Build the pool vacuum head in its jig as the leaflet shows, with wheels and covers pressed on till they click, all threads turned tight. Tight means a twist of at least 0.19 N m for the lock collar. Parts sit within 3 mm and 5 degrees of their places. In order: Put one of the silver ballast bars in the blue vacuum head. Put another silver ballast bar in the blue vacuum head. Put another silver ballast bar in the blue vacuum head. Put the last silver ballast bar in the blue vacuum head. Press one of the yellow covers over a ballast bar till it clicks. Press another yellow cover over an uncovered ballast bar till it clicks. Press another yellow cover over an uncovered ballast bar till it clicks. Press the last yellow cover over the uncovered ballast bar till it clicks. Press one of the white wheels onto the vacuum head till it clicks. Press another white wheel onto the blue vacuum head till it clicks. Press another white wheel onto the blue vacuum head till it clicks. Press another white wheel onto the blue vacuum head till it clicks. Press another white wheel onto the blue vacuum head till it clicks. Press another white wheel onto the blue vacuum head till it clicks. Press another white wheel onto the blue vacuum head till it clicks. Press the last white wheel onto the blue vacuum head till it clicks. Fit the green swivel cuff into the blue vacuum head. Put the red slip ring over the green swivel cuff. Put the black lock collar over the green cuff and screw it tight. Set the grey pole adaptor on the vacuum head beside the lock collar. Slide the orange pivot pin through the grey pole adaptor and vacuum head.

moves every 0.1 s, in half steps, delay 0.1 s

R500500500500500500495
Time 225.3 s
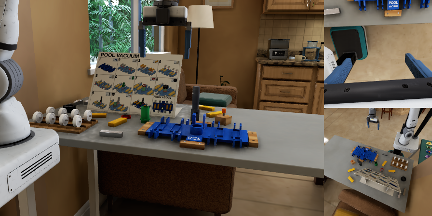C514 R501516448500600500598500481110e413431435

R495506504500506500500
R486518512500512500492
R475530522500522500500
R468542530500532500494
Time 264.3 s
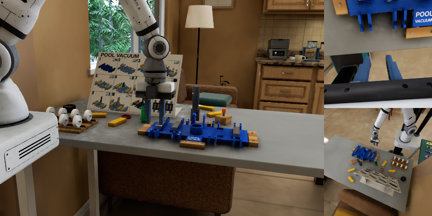C514 R490569465500600499597500476031e442431449

R447500483
R475500492
hold
R500500500
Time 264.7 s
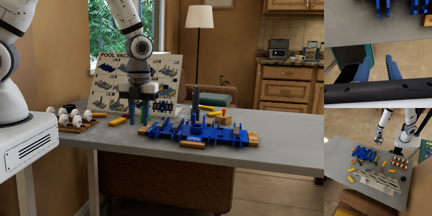C514 R483569462500600499597500476031e439429448

hold
hold
B495500500
B487500501
B479500502
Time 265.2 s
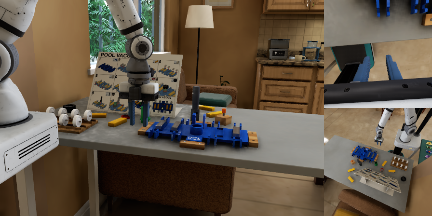C514 R482569460500600499597500476031e438429446

B471500503
B464500504
B457500506
B452499507
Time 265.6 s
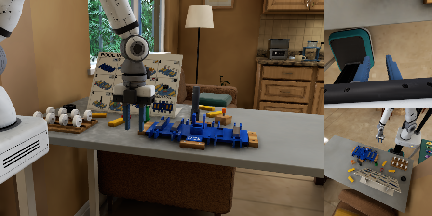C514 R480569446500600499597500476031e435429431

B448499508
B446499508
B446499508
B447500507
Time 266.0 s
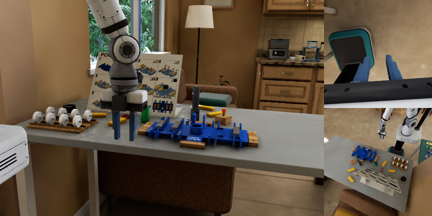C514 R475569425500600499598500478031e431429410

B450499506
B456499507
B462499505
B469499503
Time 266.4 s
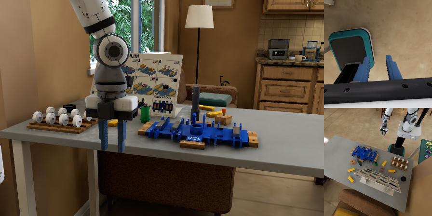C514 R471569407500600499598500479031e427429392

B477499502
B486499500
R501500503500500500500 B495498498
B503498492
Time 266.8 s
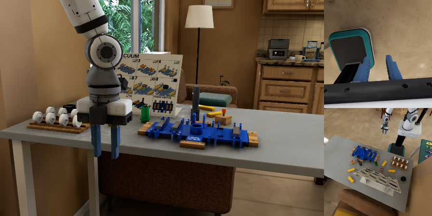C514 R470569401500600499598500480031e426429386

B511498482
B518498468
R502502501 B524498456
B531498445
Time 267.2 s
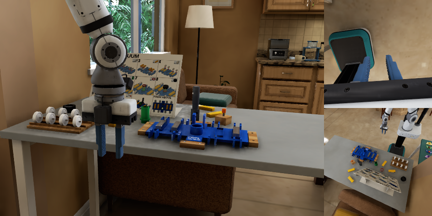C514 R474569402500600499596500473031e429429389

B536497436
R502500501 B541497426
B545496416
R501500498500502500500 B549495406
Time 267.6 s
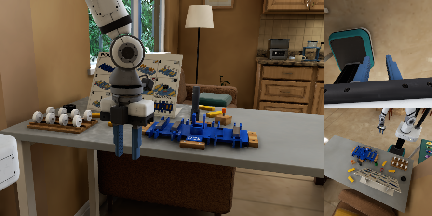C514 R485568401500600500591500458031e439429396

B549496402
R498500499 B548496397
B551491397
B552488401
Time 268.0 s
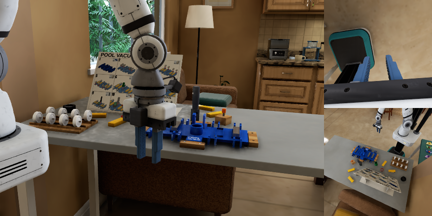C514 R495568396500600500579500439031e448429401

B546495414
B544492419
B544487437
B539490443
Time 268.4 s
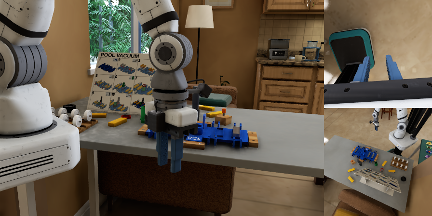C514 R510569385499600500559500419031e466429402

B533491449
R490492501 B530487465
B525487471
R503502499500498500500 B518489478
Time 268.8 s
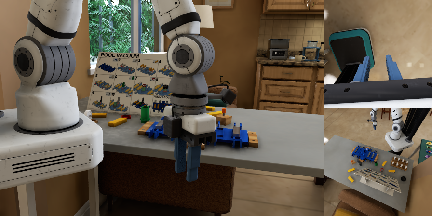C514 R514569380499600500548500412031e472429402

R491496504 B512487491
hold
hold
hold
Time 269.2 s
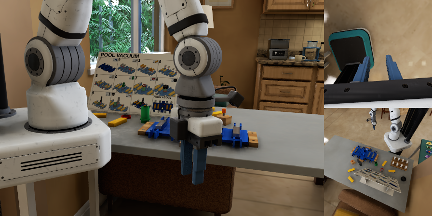C514 R516569379499600500545500411031e476429403

hold
hold
R509496519500506500512 B500500500
R520492542500512500500
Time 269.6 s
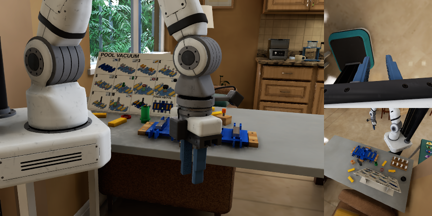C514 R516568380500600500544500410031e476429404

R535488567500518500500
R544486586500524500500
R547484597500528500500
R548484600500530500500
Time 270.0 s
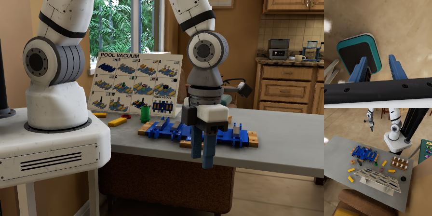C514 R524566397499600499528499404043e478428414

R545484601503528499500
R542484602503528499500
R541484603503528499500
R539484604503530499500
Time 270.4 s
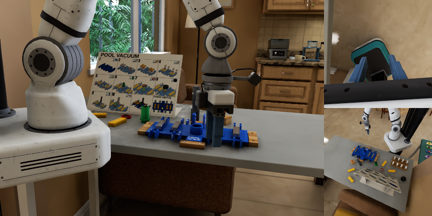C514 R532563416499600499510499401043e479428421

R536484605501530498500
R533482605500528500500
R529482608502528501500
R528484607503528499500
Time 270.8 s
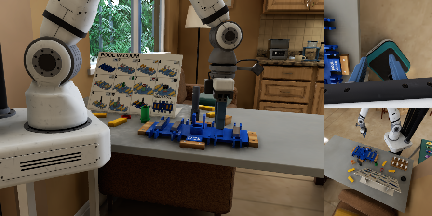C514 R541559441499600499486499401043e481429434

R525484608503528499500
R522484608502528501500
R520484607502530501500
R518484608501530498500
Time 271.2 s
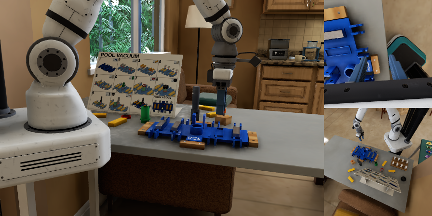C514 R545555464499600499465499406043e483431444

R515482609501528498500
R511484611502528501500
R509484610502528501500
R506484608502528501500
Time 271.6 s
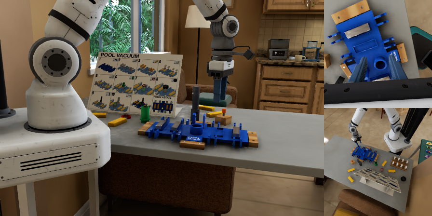C514 R548552487499600499446499416043e484434454

R502482608501528498500
R501484609501528498500
R498484610502528501500
R493484610502528501500
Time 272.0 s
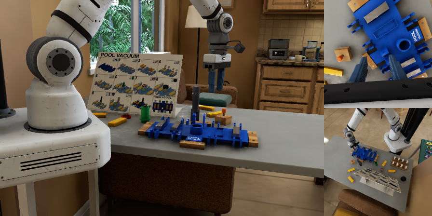C514 R548548511499600499430499429043e485439465

R492484609501528498500
R490484608501528498500
R489486610502528501500
R487490608502528501500
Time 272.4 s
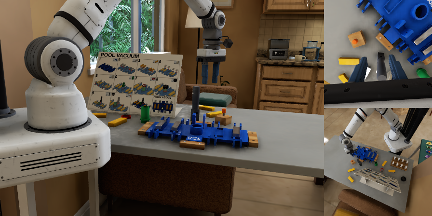C514 R546545531500600499418500443043e485443474

R483502608500528500500
R481516603500530500500
R483548588503530499500
R485576568503530499500
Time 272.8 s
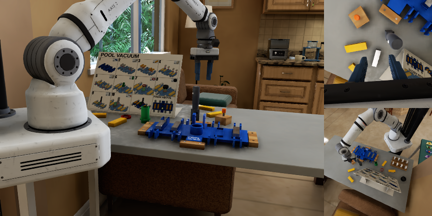C514 R542549556500600499407499464043e486457490

R486594555500528500500
R488598548500528500500
R489600542501526498500
R490592536503524499500
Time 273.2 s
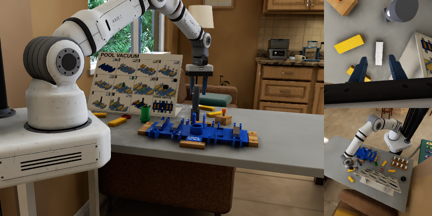C514 R540567565499600499402499482043e487468497

R494570526503516499500
R497542512500508500500
R501518503
hold
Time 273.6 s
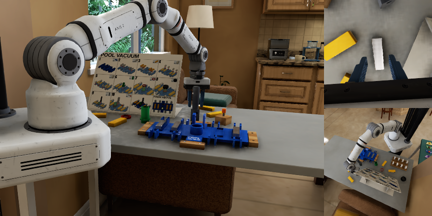C514 R538580570499600499400499492043e489479503

R500498500
hold
hold
hold
R498508499
